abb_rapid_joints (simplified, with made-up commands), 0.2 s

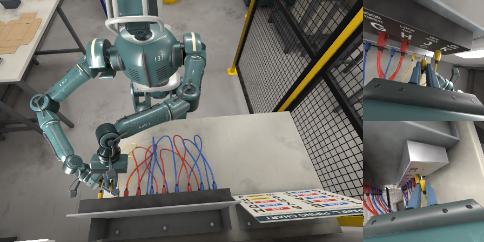R joints 75 50 -91 82 134 -26 12, 614 -163 79, 49 73 -47, 1 -55 -83, 14. L joints 100 -8 -85 54 74 -74 67, 607 -126 226, 50 -19 -85, 0 -98 22, 14. Torso joints 378. Base. Camera 746 132 887, -49 1 -87, 6 100 -2
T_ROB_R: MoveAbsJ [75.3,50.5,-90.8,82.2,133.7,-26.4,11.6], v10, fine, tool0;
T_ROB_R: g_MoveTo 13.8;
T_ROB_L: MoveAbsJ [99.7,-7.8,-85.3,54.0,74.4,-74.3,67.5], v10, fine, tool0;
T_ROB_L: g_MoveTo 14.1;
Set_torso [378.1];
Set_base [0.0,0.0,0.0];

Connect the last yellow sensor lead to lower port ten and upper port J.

T_ROB_R: MoveAbsJ [75.2,50.5,-90.7,82.2,133.7,-26.5,11.6], v10, fine, tool0;
T_ROB_R: g_MoveTo 0.0;
T_ROB_L: MoveAbsJ [99.7,-7.8,-85.3,53.8,74.4,-74.2,67.3], v10, fine, tool0;
T_ROB_L: g_MoveTo 0.1;
Set_base [0.0,0.2,0.0];
